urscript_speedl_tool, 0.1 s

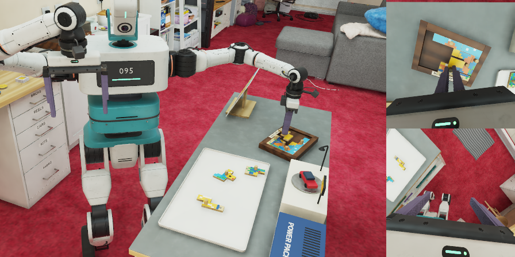R -286 478 898, 0 100 0, -96 0 -28, 128. L 457 755 1349, 0 100 0, -20 0 -98, 12. Base. Camera 825, 4 50 87, 100 -7 0

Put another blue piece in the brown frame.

speedl(in_tool([0.000, 0.000, 0.000, 0.00, 0.00, 0.00]), a=5) # right
rq_move(0) # right
speedl(in_tool([0.001, -0.003, 0.047, 0.00, 0.00, 0.00]), a=5) # left
rq_move(254) # left
set_base([0.000, 0.000, 0.00])
